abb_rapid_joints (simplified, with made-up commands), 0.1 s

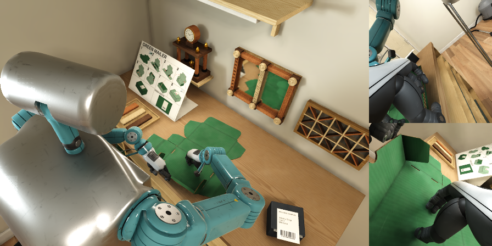R joints 58 21 -90 73 80 -36 -29, 448 -15 17, 0 0 -100, 26 97 0, 44, tips 16 14 124, 21 73 125, 4 74 125. L joints 14 34 -46 108 70 -53 -52, 298 44 50, 1 -26 -97, -5 96 -26, 30, tips 16 -16 107, 16 -78 107, 6 -43 74. Torso joints 443. Base. Camera -79 -398 1000, 53 44 -73, 64 -77 0
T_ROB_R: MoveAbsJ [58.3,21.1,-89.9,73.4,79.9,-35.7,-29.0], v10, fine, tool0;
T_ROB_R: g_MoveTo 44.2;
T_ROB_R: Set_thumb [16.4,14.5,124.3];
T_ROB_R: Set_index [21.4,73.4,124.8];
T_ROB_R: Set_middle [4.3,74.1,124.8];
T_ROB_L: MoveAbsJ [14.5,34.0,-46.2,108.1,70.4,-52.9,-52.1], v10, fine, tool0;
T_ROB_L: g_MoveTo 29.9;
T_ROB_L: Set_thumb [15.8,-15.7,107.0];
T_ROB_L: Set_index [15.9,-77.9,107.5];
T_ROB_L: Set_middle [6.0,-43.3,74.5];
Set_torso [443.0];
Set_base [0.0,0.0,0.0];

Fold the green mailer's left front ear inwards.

T_ROB_R: MoveAbsJ [56.7,20.8,-89.8,71.3,81.1,-34.4,-32.0], v100, fine, tool0;
T_ROB_R: g_MoveTo 29.3;
T_ROB_R: Set_thumb [15.3,20.5,124.3];
T_ROB_R: Set_index [21.1,72.3,124.9];
T_ROB_R: Set_middle [4.2,73.9,124.9];
T_ROB_L: MoveAbsJ [18.4,31.9,-45.8,102.1,74.0,-54.3,-55.6], v300, fine, tool0;
T_ROB_L: g_MoveTo 29.8;
T_ROB_L: Set_thumb [16.2,-15.8,106.6];
T_ROB_L: Set_index [15.8,-77.9,107.4];
T_ROB_L: Set_middle [6.0,-43.4,75.0];
